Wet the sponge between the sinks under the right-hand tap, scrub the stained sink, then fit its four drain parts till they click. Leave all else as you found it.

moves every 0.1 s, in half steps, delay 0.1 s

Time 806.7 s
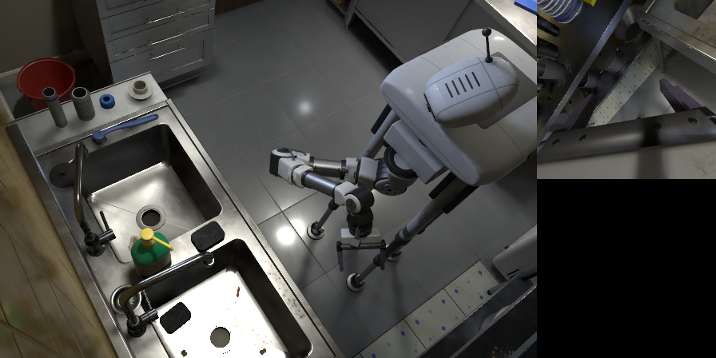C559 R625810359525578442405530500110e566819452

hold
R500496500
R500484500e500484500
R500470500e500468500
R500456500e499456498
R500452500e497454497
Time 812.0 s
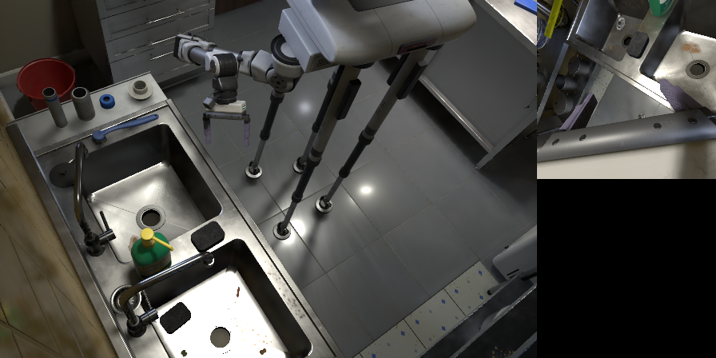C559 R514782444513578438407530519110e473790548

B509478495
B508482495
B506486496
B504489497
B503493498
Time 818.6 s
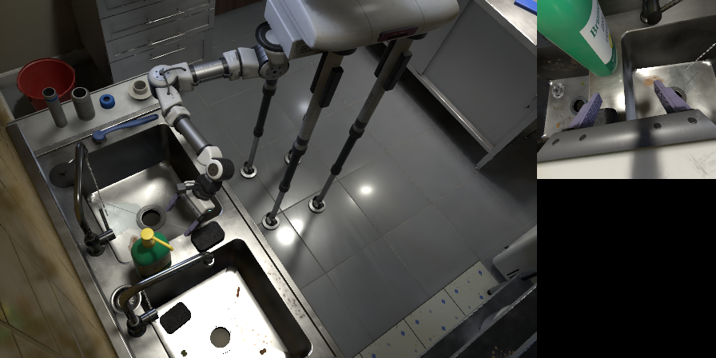C559 R489822391451576458435500576091e464781490

R598508491509504492500
R591508492508504491500
R571506493506502492500
R548506497503502495500e521488466
R523504499
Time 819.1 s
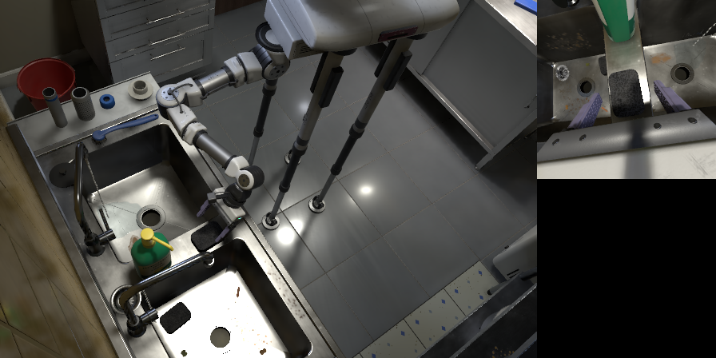C559 R511824390455582464438500578091e472781475

R507502499
hold
hold
hold
hold
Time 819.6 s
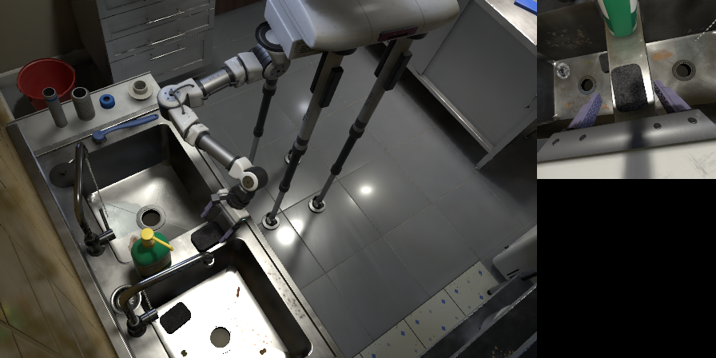C559 R511824389455582464438500578091e472780474

hold
hold
hold
hold
hold
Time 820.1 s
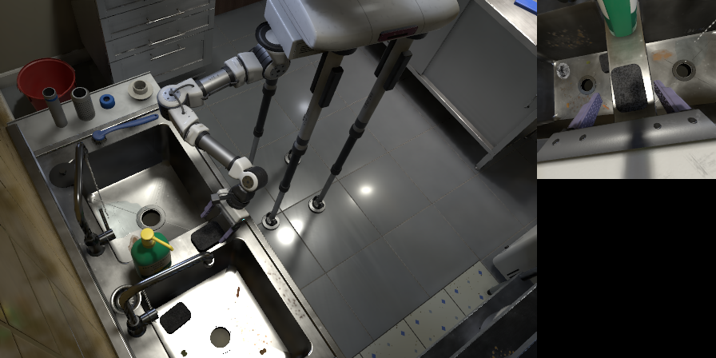C559 R511824389455582464438500578091e472780474

hold
hold
hold
hold
hold
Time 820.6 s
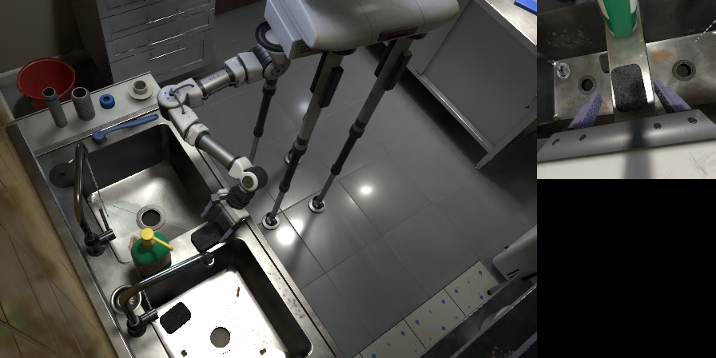C559 R511824389455582464438500578091e472780474

hold
hold
hold
hold
hold
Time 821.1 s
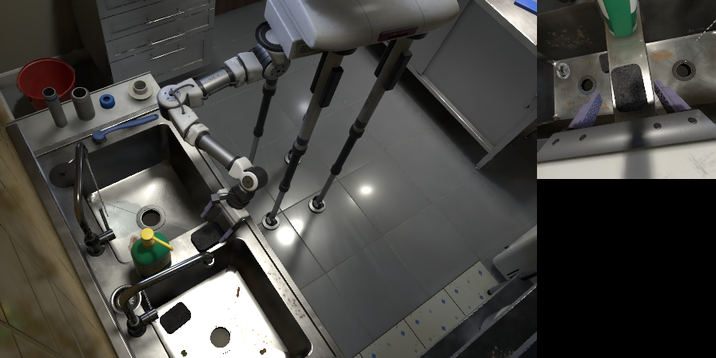C559 R511824389455582464438500578091e472780474

hold
R491518492
R483536483
R481548482502502499500
R485550486502502499460
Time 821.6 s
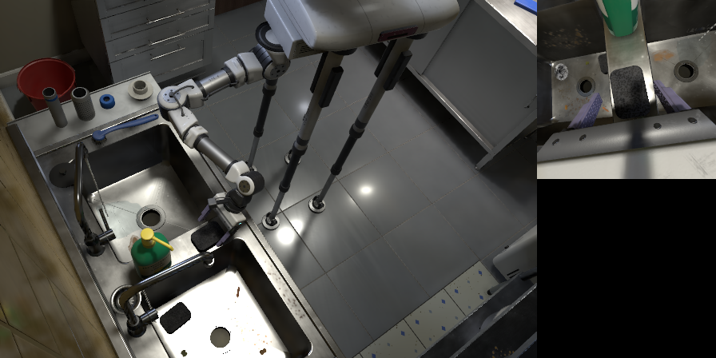C559 R508831387455582465438500579091e473783474

R493544492500500500460
R497536497500498500460
R499518498500500500460
R500506500500500500471
hold
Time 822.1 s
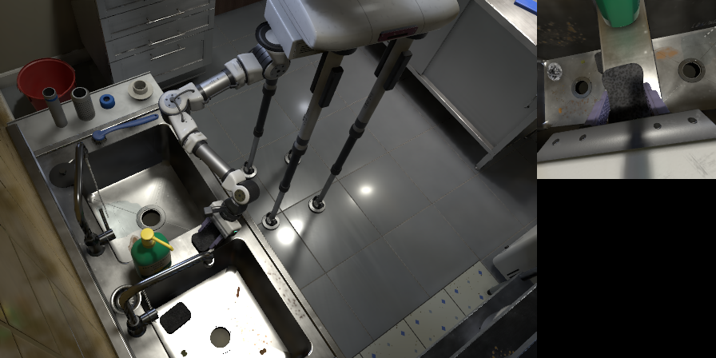C559 R507838385455582465438500579048e473787474

hold
hold
hold
hold
R497480503
